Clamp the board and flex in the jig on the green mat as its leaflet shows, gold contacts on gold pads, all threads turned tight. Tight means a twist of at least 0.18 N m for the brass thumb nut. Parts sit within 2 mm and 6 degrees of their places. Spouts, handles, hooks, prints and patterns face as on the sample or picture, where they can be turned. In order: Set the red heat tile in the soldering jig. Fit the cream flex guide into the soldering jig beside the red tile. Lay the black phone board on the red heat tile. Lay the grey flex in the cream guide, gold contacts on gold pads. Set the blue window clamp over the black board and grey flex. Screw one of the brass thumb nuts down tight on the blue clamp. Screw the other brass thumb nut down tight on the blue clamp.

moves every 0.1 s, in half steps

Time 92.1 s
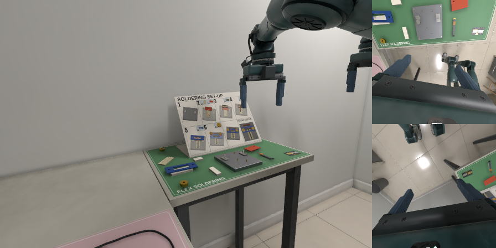C512 R667517412501600501400501492110e740473397 L566525396501600500600499509110e554474321

hold
B501501500
B502504501
B503508502
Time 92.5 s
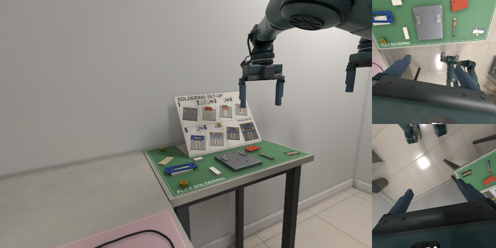C512 R667517412501600501400501492110e739473397 L565525396500600500600500509110e554474322

B505512503
B508515504
B510519505
B511523506
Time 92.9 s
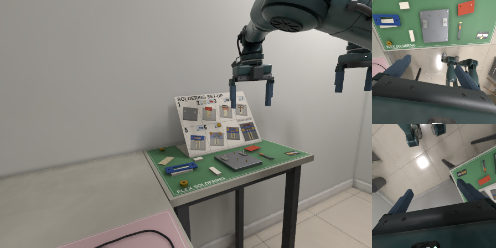C512 R657517415500600501400501490110e731473400 L556525397500600500599500511110e547474323

B512526506
B513528507
B514530508
B515532509
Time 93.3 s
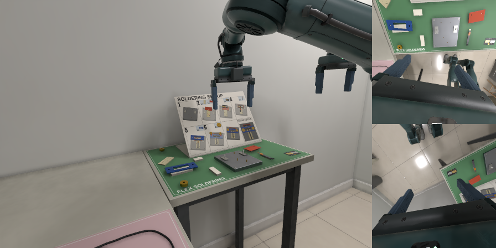C512 R641517419501600501401501488110e716473406 L541525399500600500599500513110e534474324

B516534509
B517536509
B517538509
B517538509
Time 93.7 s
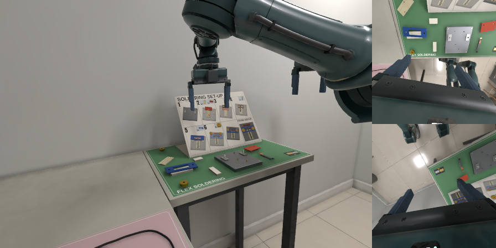C512 R621517424501600501401501485110e697473413 L521525401500600500599499516110e517474326

B518538510
B518537510
B518537510
B517537509
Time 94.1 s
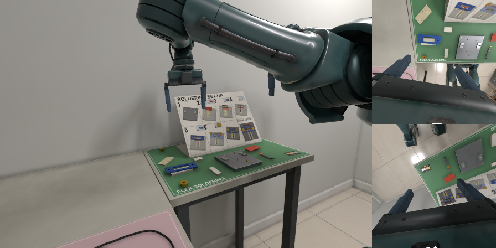C512 R601517428501600501402501482110e677473419 L501525402500600500598499519110e499474327

B516535509
B516534509
B515532508
B514529507
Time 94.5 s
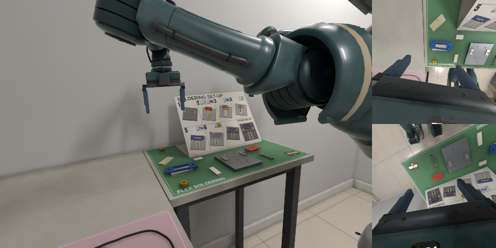C512 R582517431501600501402501480110e658473425 L484525403501600500598499521110e483474328

B512526507
B511523506
B510520505
B508517504
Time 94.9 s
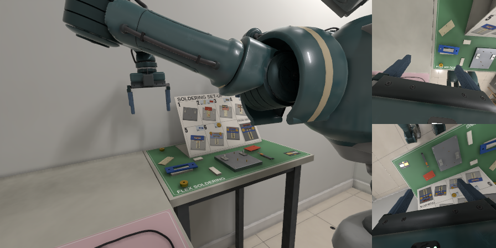C512 R570517433501600501402501478110e645473428 L472525403501600500597499523110e472474328

B506513503
B504509502
B502505502
hold
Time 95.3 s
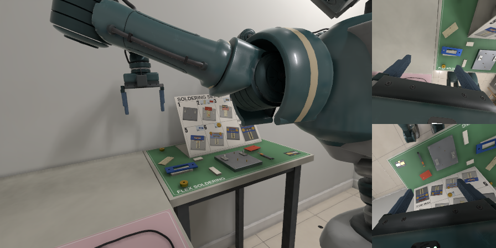C512 R565517434501600501403501477110e640473429 L468525403501600500597499524110e467474328

hold
hold
hold
hold
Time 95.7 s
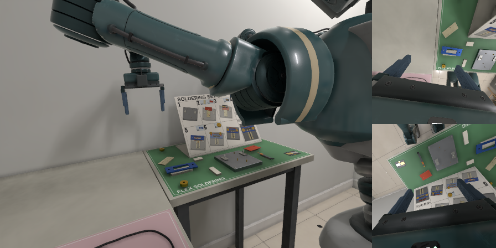C512 R566517434501600501403501477110e640473429 L468525403500600500597499524110e467474328

R505518503500512500460
R511538509500528500460
R517566515500548500460
R522588521500564500460
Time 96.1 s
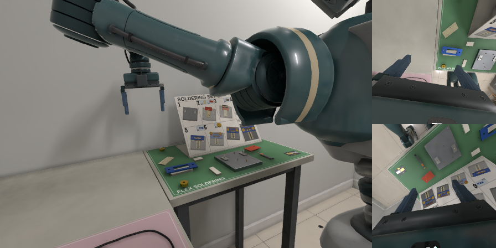C512 R568528436501600501400501505083e642476431 L468525403500600500597499524110e467474328

R528602524498574499465
R528604524499576502500
R528606524499578502500e523536512
R528604524500576500500e515534509
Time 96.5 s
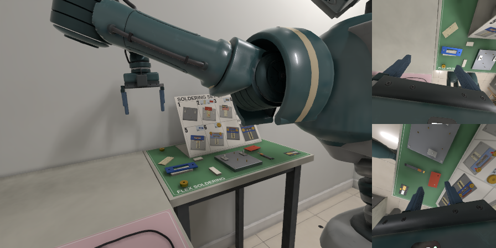C512 R574551442500600500419500559052e648484434 L468525403500600500597499524110e467474328

R526602523500572500500e511536509
R521596520500564500500e511542509
R513576513500542500500e503534507
R507554507500520500500
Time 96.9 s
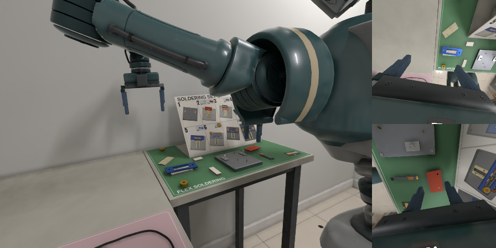C512 R578570445500600500448500585052e649493436 L468525403500600500597499524110e467474328

R502528501500508500500
hold
hold
hold
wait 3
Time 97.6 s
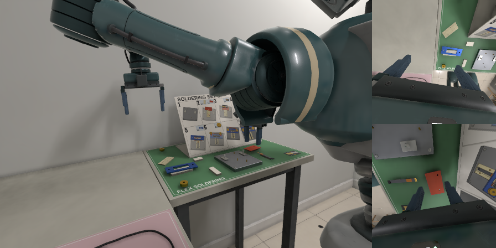C512 R579572445500600500449500586052e649494436 L468525403500600500597499524110e467474328

R501514506
R502528508
R501532506
R501526503
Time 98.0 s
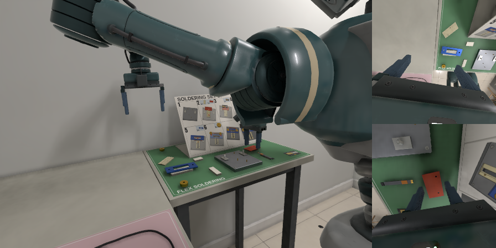C512 R579578447500600500449500586052e649497437 L468525403500600500597499524110e467474328

R500516500
hold
hold
hold
R500498500502500501497
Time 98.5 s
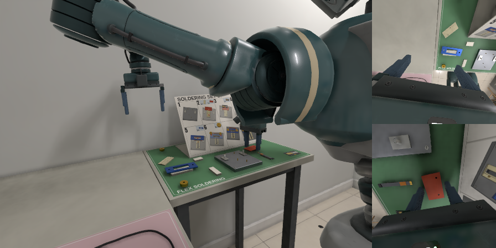C512 R579579447500600500449500586052e648498437 L468525403500600500597499524110e467474328

hold
hold
R500500500500500500497
hold
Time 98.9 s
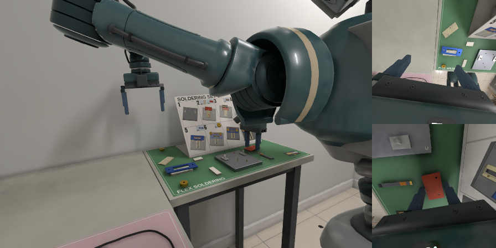C512 R579579447500600501449499586046e649498437 L468525403500600500597499524110e467474328

R500500500500500500497
hold
R500500500500500500497
hold
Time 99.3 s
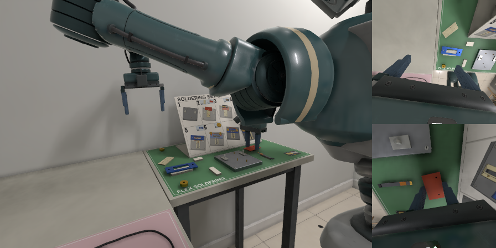C512 R579579447500600501449499586041e649498437 L468525403500600500597499524110e467474328

R500500500500500500497
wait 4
R500484500
R498466499
R489452491500502500500
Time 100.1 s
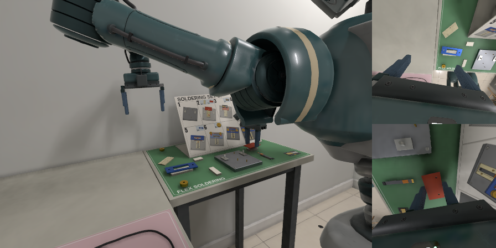C512 R578574446500600501450499586041e649496436 L468525403500600500597499524110e467474328

R473452479498504499500
R448470463498506499500
R425490450500510500500
R411498438500512500500
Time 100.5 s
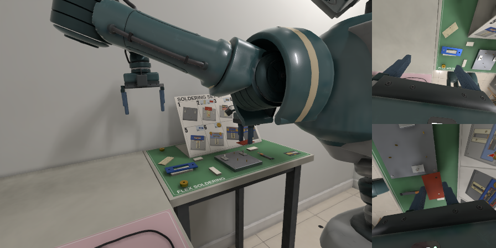C512 R566569437500600500455500589041e640493435 L468525403500600500597500524110e467474328

R409500435500512500500
R419508441500510500500
R435516453500508500500e433510480
R463522473e459510487
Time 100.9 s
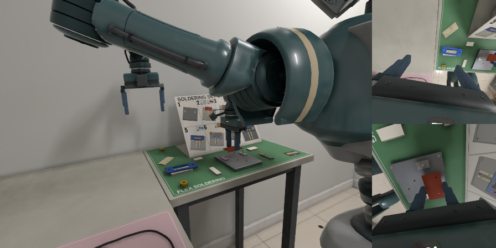C512 R549571426501600500461500592041e622495431 L468525403500600500597500524110e467474328

R486526492e484512495
R497518501
hold
hold
hold
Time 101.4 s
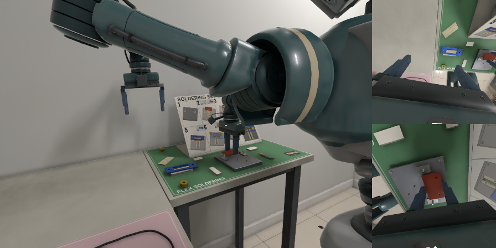C512 R549574425500600500461500592041e620497431 L468525403500600500597499524110e467474328

hold
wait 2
R502502504
R502504508502502501500
R501508506
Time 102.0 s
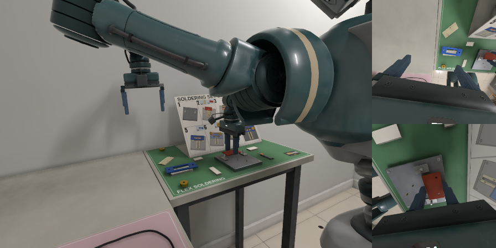C512 R549575426500600501462499592041e620497431 L468525403500600500597499524110e467474328

R499510502
R500514500
R500514500
R500510500
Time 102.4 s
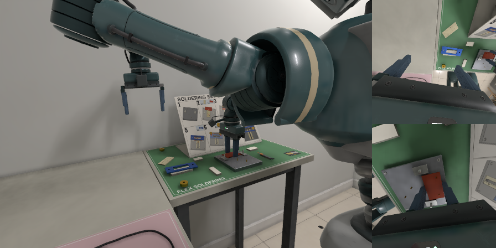C512 R549577426500600501462499592041e620498431 L468525403500600500597499524110e467474328

hold
hold
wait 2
R500500500500500500509
hold
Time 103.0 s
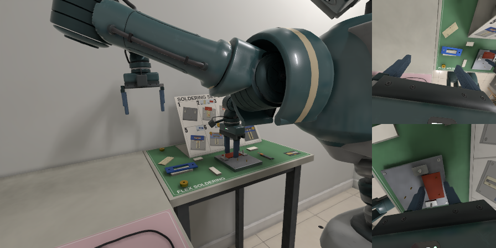C512 R549578426500600501462499592050e620498431 L468525403500600500597499524110e467474328

hold
hold
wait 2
R500480500
R504462500
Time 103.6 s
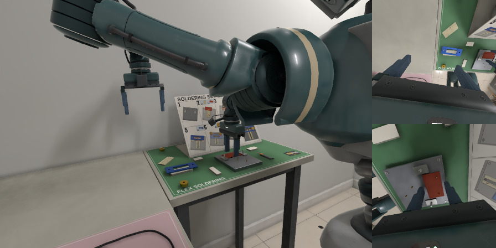C512 R549575427500600501462499592050e620498431 L468525403500600500597499524110e467474328

R528454503
R557458502500502500500
R588466505498504499500
R612474505498504499500
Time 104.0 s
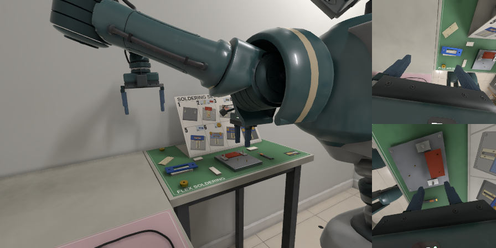C512 R561567427500600501463499593050e632491434 L468525403501600500597499524110e467474328

R621480506500504500500
R621480506500506500500e616472498
R621480506e618474488
R621480506499504497500
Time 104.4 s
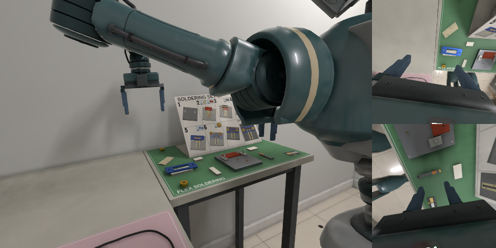C512 R590562428499600501466499594050e659485434 L468525403501600500597499524110e467474328

R621480506499506497500
R612482505
R587486504
R557492502499502497500
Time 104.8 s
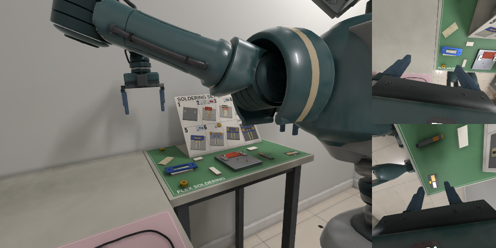C512 R611558429500600501469499595050e683484426 L468525403501600500597499524110e467474328

R529496502
hold
R500500500500500500500
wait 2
L498500499
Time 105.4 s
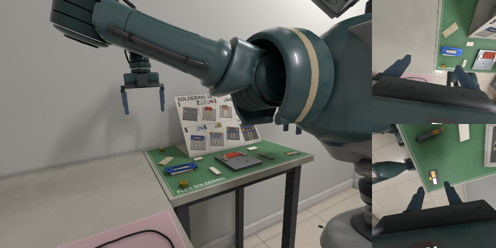C512 R614558429500600501470499595050e686485425 L468525403500600500597499524110e467474328

L493502496
L489506491501498498500
L482512487501496498500e498510485
Re498494499 L478516482501496498500e498510480
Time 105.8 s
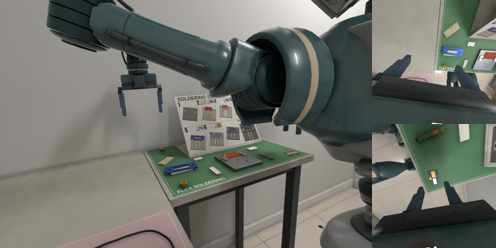C512 R614558429500600501470499595050e686485425 L466526402501600501597499525110e467476326

L475518480503496499500e496518476
L473524479502496497500e493526477
L472530476502498497500e493530472
L475536475502500497500e492536474
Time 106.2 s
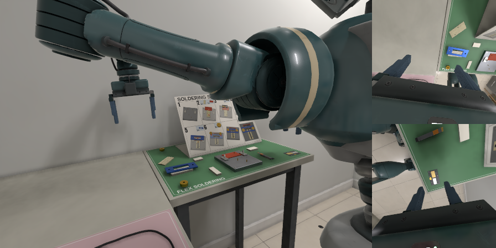C512 R614558429500600501470499595050e686484424 L460532397503600503596496527110e465481320

L480544479501500494500e492542479
L484550483501502494500
L490554489501504494500e492550486
L500556496502508492500e491552495
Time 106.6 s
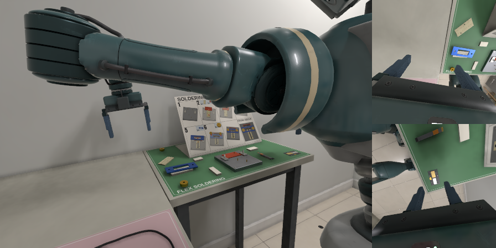C512 R614558429500600501470499595050e686484424 L457542393508600504596491526110e464491316

L508558502501510491500e492552502
L516560512501514494500e491552511
L523560519500518496500e493552519
L530554528500522496500e492550525
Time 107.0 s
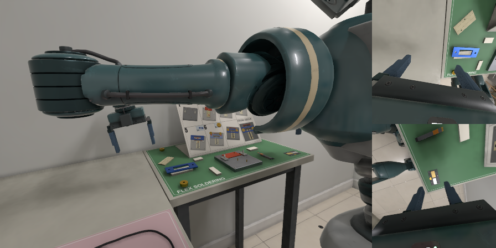C512 R614558429500600501470499595050e686484424 L459554395513599505598486517110e462503318

L534550533502524497500e494546534
L538542537503524499500e495538539
L540534541502526501500e495526542
L539528543502528504500e498520546
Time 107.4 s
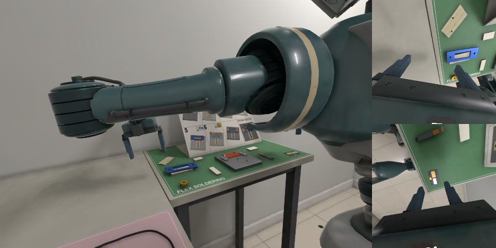C512 R614558429500600501470499595050e686484425 L468565403516599503599484496110e461511327

L536522541500528507500e499512551
L535518538500528507500e500504549
L531510538502526508500e502502543
L527508533501524510500e503500542
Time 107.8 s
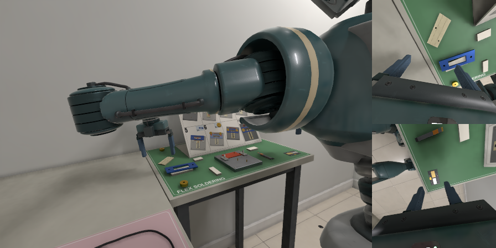C512 R614558429500600501470499595050e686484425 L476568412510599501596490475110e461513337

L522504530501522510500e502492539
L518500525501518510500e503494530
L515498521500514507500e503494525
L511500516500512507500e503490523
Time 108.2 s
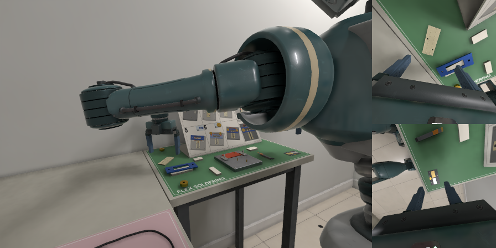C512 R614558429500600501470499595050e686484425 L480569418503600500592497461110e462512344

L506500513501510506500e502494515
L504498509501506503500e501494510
Le501498503
hold
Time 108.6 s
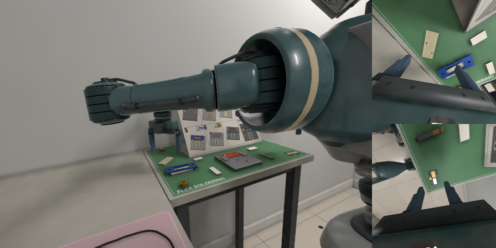C512 R614558429500600501470499595050e686484425 L481569420500600500590500457110e462511347

hold
hold
hold
L499502502500500500460
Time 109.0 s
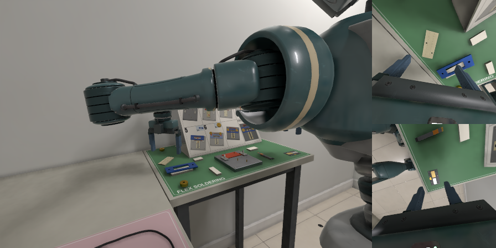C512 R614558429500600501470499595050e686484425 L481569420500600500590500457110e462511347

L500506504500500500460
L499508506500500500460
L499506506500500500460
L499506506500502500460
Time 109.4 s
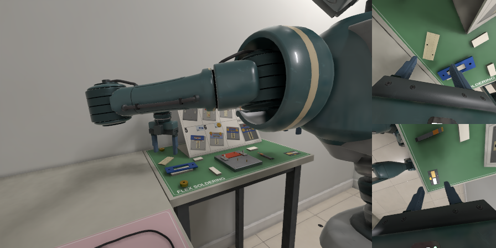C512 R614558429500600501470499595050e686484425 L481570421500600500590500457081e462511348

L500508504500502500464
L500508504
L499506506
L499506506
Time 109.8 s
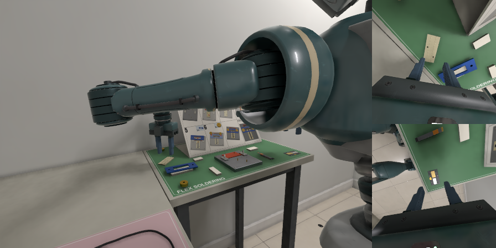C512 R614558429500600501470499595050e686484425 L481571422500600500590500456045e463512349

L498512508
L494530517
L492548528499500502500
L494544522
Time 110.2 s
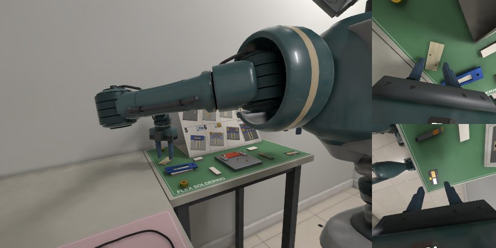C512 R614558429500600501470499595050e686484425 L479579427500600499590500456045e464514353

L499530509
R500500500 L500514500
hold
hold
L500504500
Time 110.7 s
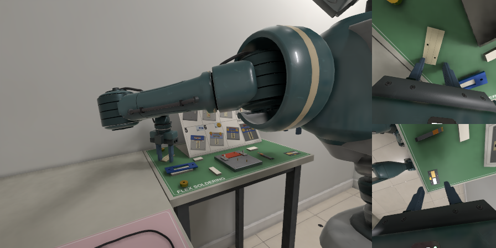C512 R614558429500600501470499595050e686484425 L479581427499600500590500456045e464516354

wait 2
L500502500
L500492500
L500480500
L500470500
